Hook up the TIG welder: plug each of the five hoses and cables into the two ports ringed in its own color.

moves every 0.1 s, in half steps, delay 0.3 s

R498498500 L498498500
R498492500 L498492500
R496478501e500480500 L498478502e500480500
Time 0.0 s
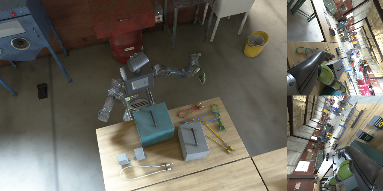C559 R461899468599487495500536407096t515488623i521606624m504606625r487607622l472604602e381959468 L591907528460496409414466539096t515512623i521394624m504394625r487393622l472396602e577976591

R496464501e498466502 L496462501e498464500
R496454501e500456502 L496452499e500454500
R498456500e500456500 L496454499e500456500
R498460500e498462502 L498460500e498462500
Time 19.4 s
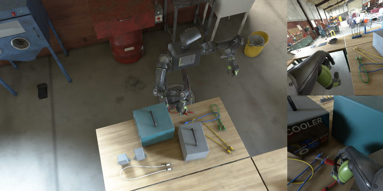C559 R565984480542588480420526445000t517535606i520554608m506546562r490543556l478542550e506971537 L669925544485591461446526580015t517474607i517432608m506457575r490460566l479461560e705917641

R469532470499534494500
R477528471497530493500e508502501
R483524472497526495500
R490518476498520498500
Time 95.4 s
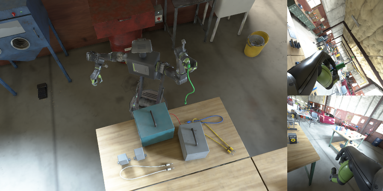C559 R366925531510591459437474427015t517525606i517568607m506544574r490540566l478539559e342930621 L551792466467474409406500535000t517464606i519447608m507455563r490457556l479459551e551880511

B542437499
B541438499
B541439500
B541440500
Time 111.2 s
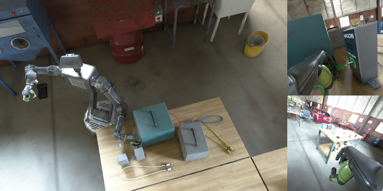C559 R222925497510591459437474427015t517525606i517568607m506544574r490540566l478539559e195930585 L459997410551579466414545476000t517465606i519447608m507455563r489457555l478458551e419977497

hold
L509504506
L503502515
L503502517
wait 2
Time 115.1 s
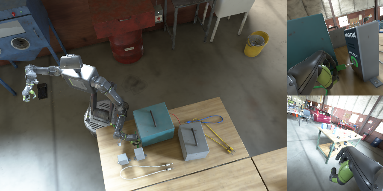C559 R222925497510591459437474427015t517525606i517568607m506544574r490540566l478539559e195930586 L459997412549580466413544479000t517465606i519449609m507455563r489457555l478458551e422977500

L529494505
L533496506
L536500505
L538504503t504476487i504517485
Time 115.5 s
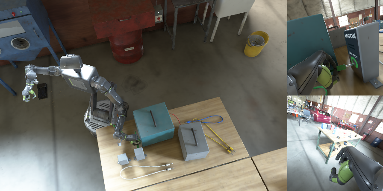C559 R222925497510591459437474427015t517525606i517568607m506544574r490540566l478539559e195930587 L459996412549580466413544478000t516466607i519450609m507455563r489457555l478458551e422977500

L538504501
L537504499
L537504497
L537502497
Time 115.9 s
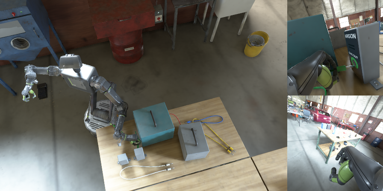C559 R221925497510591459437474427015t517525606i517568607m506544574r490540566l478539559e195930586 L460996412551579465414546477000t515467608i519451610m507455563r489457555l478458551e422977499

L537502497
hold
hold
L506504499500500500500
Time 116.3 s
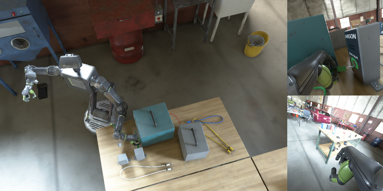C559 R221925497510591459437474427015t517525606i517568607m506544574r490540566l478539559e194931585 L460996411552578466415546476000t515467608i519451610m507455563r489457555l478458551e421977499

hold
hold
L511498504
L511498504501502508500
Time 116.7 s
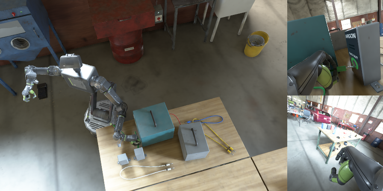C559 R223925497510591459437474427015t517525606i517568607m506544574r490540566l478539559e194931584 L460997411556576466417549474000t515466608i519450610m507455563r489457555l478458551e420977498

hold
L506498503
L499498504
L493498505496498499500
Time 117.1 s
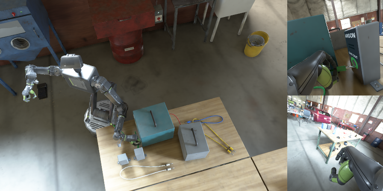C559 R222925497510591459437474427015t517525606i517568607m506544574r490540566l478539559e195930586 L460997411554577466416547475000t515466608i519450610m507455563r489457555l478458551e420978498

L493496505492492490500
L491496504490488486500
L491494502491486484500t504482490i503514488m500500499
L494496501491486484500t504487493i502510492l500499499
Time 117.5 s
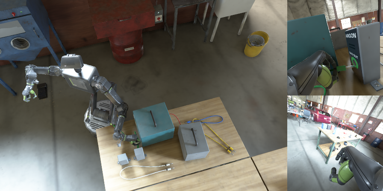C559 R223925497510591459437474427015t517525606i517568607m506544574r490540566l478539559e195930586 L459997412555576465416548473000t515465608i519449610m507455563r489457555l478458551e420978498

L494496501489488484500t504487494
L495496503492492488500l501500500
hold
L502498502
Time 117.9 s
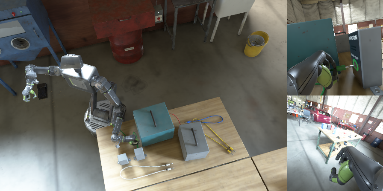C559 R222925497510591459437474427015t517525606i517568607m506544574r490540566l478539559e195930586 L458996412567567467426555461000t515465607i519448609m507455562r489457555l477458550e415979495

hold
hold
L500498498
L501500496
L505502497
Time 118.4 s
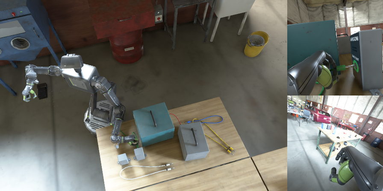C559 R223925497510591459437474427015t517525606i517568607m506544574r490540566l478539559e195930586 L458995412570563467429557458000t515465608i519447609m507455562r489456555l478458550e413979494

L508502499
L512502500
L512504500
L510504500
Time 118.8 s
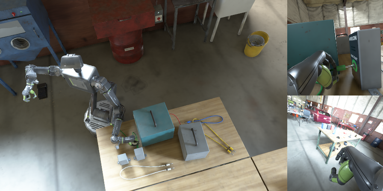C559 R222925497510591459437474427015t517525606i517568607m506544574r490540566l478539559e195930586 L458996411570563467429557458000t515465608i519447609m507455562r489456555l478458550e413979493

L510502500
hold
L502498498
L501498496
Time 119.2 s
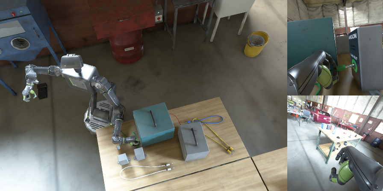C559 R223925497510591459437474427015t517525606i517568607m506544574r490540566l478539559e195930586 L460997411570563467429557458000t515465608i519447609m507455562r489456555l478458550e413979493

L501498496
hold
hold
hold
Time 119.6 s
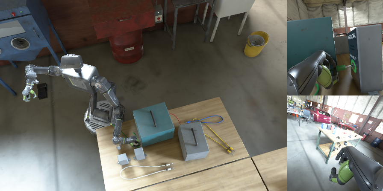C559 R222925497510591459437474427015t517525606i517568607m506544574r490540566l478539559e195930586 L461997410570563467429557458000t515465608i519447609m507455562r489456555l478458550e413978492

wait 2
L496494499
L493490497
L491488496500502500500
L491490494500504500500t504486493i502512492
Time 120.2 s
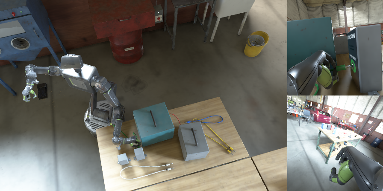C559 R222925497510591459437474427015t517525606i517568607m506544574r490540566l478539559e195930586 L461997410570563467429557458000t515465608i519447609m507455562r489456555l478458550e413978492

L493492495500504500500t504487494i502511493
L493490495498506500500
L497492493498508500500t504486492i503513491
L499494492500508500500t504484491i503515489m500500501
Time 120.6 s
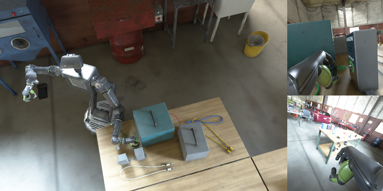C559 R223925497510591459437474427015t517525606i517568607m506544574r490540566l478539559e195930586 L459996409570563466428557460000t515465608i519447609m507455562r489456555l478458550e412978491

L500496488500508500500t504482490i504516488
L501498484500508500500t504480488i504518486
L501498486t505479487i505520485
L499498492t505478486i505520484
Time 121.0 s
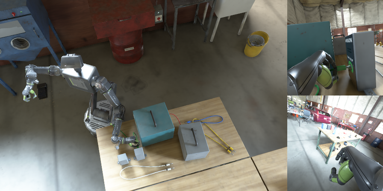C559 R223925497510591459437474427015t517525606i517568607m506544574r490540566l478539559e195930586 L459995408568564463427557463000t515465607i519447610m507455562r489456555l478458550e413978492

hold
hold
hold
L498498498
L498496500
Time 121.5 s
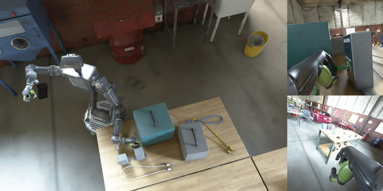C559 R223925497510591459437474427015t517525606i517568607m506544574r490540566l478539559e195930586 L459995406567564462426557464000t515464607i519447610m507455563r489456555l478458550e413978492

L496496499498502500500
L496496497
L498498491
L498498487
L497496481
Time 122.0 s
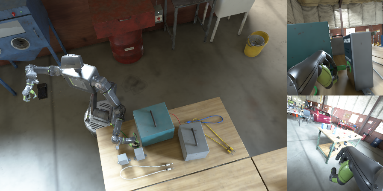C559 R223925497510591459437474427015t517525606i517568607m506544574r490540566l478539559e195930586 L459995406567563462426557464000t515464607i519447610m507455563r489456555l478458550e414978492

L498496477
L499498471
L502498468
L502496466
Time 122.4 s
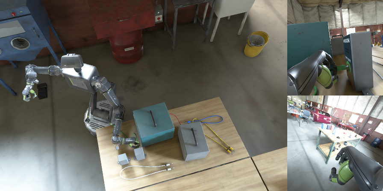C559 R223924498510591459437474427015t517525606i517568607m506544574r490540566l478539559e195930586 L459995406568564463426557464000t515464607i519446609m507455563r489456555l478458550e413978491

L504496466
L498496475500504500500
L496496477
hold
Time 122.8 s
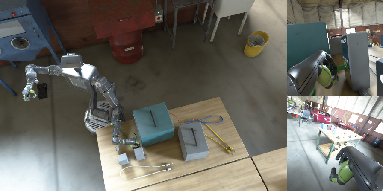C559 R222925498510591459437474427015t517525606i517568607m506544574r490540566l478539559e195930586 L460995403568563462426557464000t515463607i519446609m507455563r489456555l478458550e411977489

L500496480
hold
hold
hold
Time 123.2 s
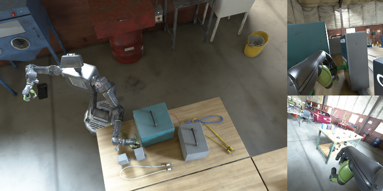C559 R223924498510591459437474427015t517525606i517568607m506544574r490540566l478539559e195930586 L460995403568563462426557464000t515463607i519445609m507455563r489456555l478458550e411976488

L500496488
L498494498
L497494504
L497496507e514500511
hold
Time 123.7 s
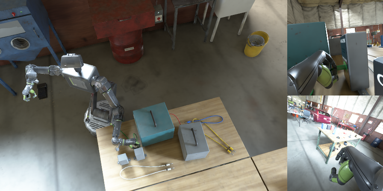C559 R222925498510591459437474427015t517525606i517568607m506544574r490540566l478539559e195930586 L460995403567563462426557464000t515463607i519446609m507455563r489456555l478458550e411977489

L497496504
hold
hold
L497494504
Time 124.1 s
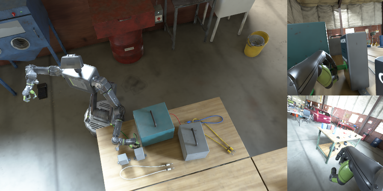C559 R223925496510591459437474427015t517525606i517568607m506544574r490540566l478539559e195930586 L459995403567563461426557465000t516463607i519446609m507455563r489456555l478458550e413977490

hold
Lt505480487i505520485
Lt503486492i503513490m500500502r500502502l500501501
Lt502499497i500498496m500501503r501504504l501501503
Lt502510500i499487498m500501509r500501506l501502508
L499496506t501512501i498486499m500501505r500501508l501502505
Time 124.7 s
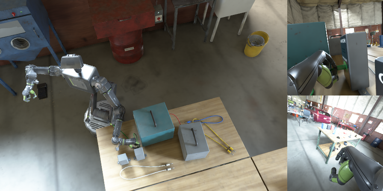C559 R223925497510591459437474427015t517525606i517568607m506544574r490540566l478539559e195930586 L459995403567564461426557465000t516463607i519446609m507455563r489457555l478458550e413977490

Lt501511502i499488501l500501504
Lt500504499i499496500m500500504r500501503l500500504
Lt500500499r500500502l500500504
Li500501500r500500501l500500504
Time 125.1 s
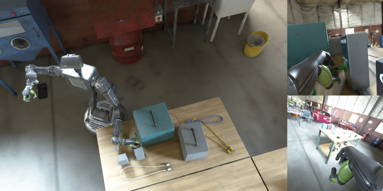C559 R223925497510591459437474427015t517525606i517568607m506544574r490540566l478539559e195930586 L459994404567563461426557465013t517473607i517433607m507456570r490460564l479461557e413977491

hold
hold
hold
L489478504
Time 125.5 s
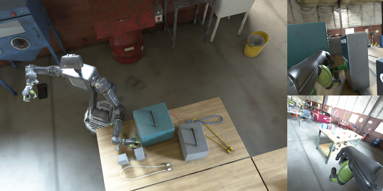C559 R223925497510591459437474427015t517525606i517568607m506544574r490540566l478539559e195930586 L459995404567563461426557465016t517475607i517432607m507456574r490460566l479461561e413977491

L477454506502502502500l500500499
L465430502508506510500
L458416496513512517500l500500498
L460420486517518519500
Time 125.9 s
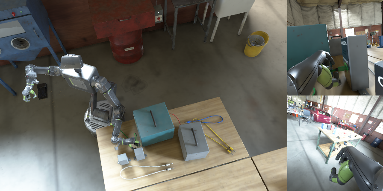C559 R223925497510591459437474427015t517525606i517568607m506544574r490540566l478539559e195930586 L457992404567564461425557466015t517475607i517432608m507456574r490460566l479461562e414977491

L468432478521522520500
L472440474521524518500e509468475
L474446475519526518500
L473454479517530515500
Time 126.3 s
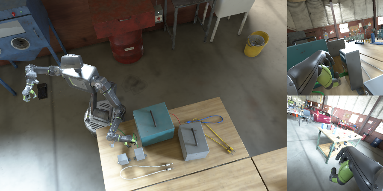C559 R222925497510591459437474427015t517525606i517568607m506544574r490540566l478539559e195930586 L449976402554575462416550480015t517475607i517432608m507456574r490460566l479461560e416974489

L473460483518530513500
L472462485518530512500
L472468487517532509500
L469474490517532507500
